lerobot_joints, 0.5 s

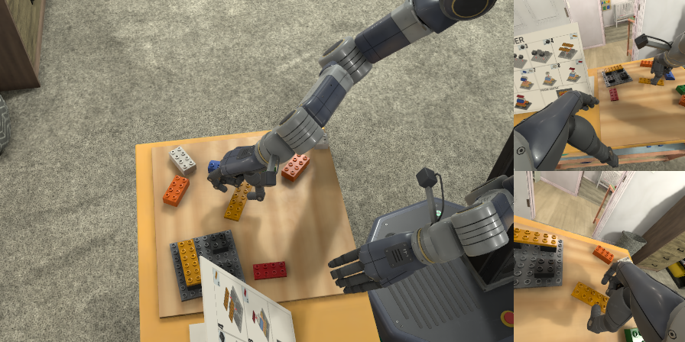R joints 24 43 -63 84 4 -90 80, 577 -143 30, 9 11 -99, 77 -64 0, 26, tips 16 18 107, 16 76 108, 6 43 74, -10 40 66, -21 39 60. L joints -56 24 68 125 8 -101 -3, 430 120 119, 0 -43 -91, -100 -1 0, 96, tips 15 12 123, 21 -106 124, 4 -106 125, -13 -107 122, -28 -104 102. Torso joints 492. Base. Camera 799 536 1103, -21 -55 -81, -93 37 0
{"right_j1.pos": 23.9, "right_j2.pos": 43.3, "right_j3.pos": -63.1, "right_j4.pos": 84.4, "right_j5.pos": 3.7, "right_j6.pos": -89.9, "right_j7.pos": 80.3, "right_grip.pos": 27, "right_thumb_x.pos": 16.2, "right_thumb_y.pos": 18.1, "right_thumb_z.pos": 106.7, "right_index_x.pos": 16.3, "right_index_y.pos": 75.6, "right_index_z.pos": 107.8, "right_middle_x.pos": 6.2, "right_middle_y.pos": 43.2, "right_middle_z.pos": 74.2, "right_ring_x.pos": -9.5, "right_ring_y.pos": 39.7, "right_ring_z.pos": 66.1, "right_little_x.pos": -21.1, "right_little_y.pos": 38.8, "right_little_z.pos": 59.7, "left_j1.pos": -56.4, "left_j2.pos": 23.8, "left_j3.pos": 67.9, "left_j4.pos": 124.5, "left_j5.pos": 7.5, "left_j6.pos": -100.7, "left_j7.pos": -3.5, "left_grip.pos": 100, "left_thumb_x.pos": 15.0, "left_thumb_y.pos": 12.0, "left_thumb_z.pos": 123.1, "left_index_x.pos": 21.1, "left_index_y.pos": -105.7, "left_index_z.pos": 124.2, "left_middle_x.pos": 4.0, "left_middle_y.pos": -106.2, "left_middle_z.pos": 125.3, "left_ring_x.pos": -12.6, "left_ring_y.pos": -106.9, "left_ring_z.pos": 121.5, "left_little_x.pos": -28.2, "left_little_y.pos": -104.4, "left_little_z.pos": 102.2, "t1.pos": 491.7, "forward.pos": 0.0, "left.pos": 0.0, "turn_left.pos": 0.0}

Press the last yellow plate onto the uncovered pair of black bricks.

{"right_j1.pos": 23.9, "right_j2.pos": 41.1, "right_j3.pos": -63.9, "right_j4.pos": 82.0, "right_j5.pos": 1.8, "right_j6.pos": -86.4, "right_j7.pos": 81.1, "right_grip.pos": 28, "right_thumb_x.pos": 16.1, "right_thumb_y.pos": 18.6, "right_thumb_z.pos": 106.6, "right_index_x.pos": 16.4, "right_index_y.pos": 75.5, "right_index_z.pos": 107.6, "right_middle_x.pos": 6.3, "right_middle_y.pos": 43.1, "right_middle_z.pos": 73.9, "right_ring_x.pos": -9.5, "right_ring_y.pos": 39.8, "right_ring_z.pos": 66.2, "right_little_x.pos": -20.9, "right_little_y.pos": 38.8, "right_little_z.pos": 59.7, "left_j1.pos": -56.4, "left_j2.pos": 23.8, "left_j3.pos": 67.9, "left_j4.pos": 124.5, "left_j5.pos": 7.5, "left_j6.pos": -100.6, "left_j7.pos": -3.5, "left_grip.pos": 100, "left_thumb_x.pos": 15.0, "left_thumb_y.pos": 11.9, "left_thumb_z.pos": 123.1, "left_index_x.pos": 21.1, "left_index_y.pos": -105.6, "left_index_z.pos": 124.2, "left_middle_x.pos": 4.0, "left_middle_y.pos": -106.2, "left_middle_z.pos": 125.3, "left_ring_x.pos": -12.6, "left_ring_y.pos": -106.9, "left_ring_z.pos": 121.5, "left_little_x.pos": -28.2, "left_little_y.pos": -104.4, "left_little_z.pos": 102.2, "t1.pos": 491.7, "forward.pos": 0.1, "left.pos": 0.1, "turn_left.pos": 0.0}
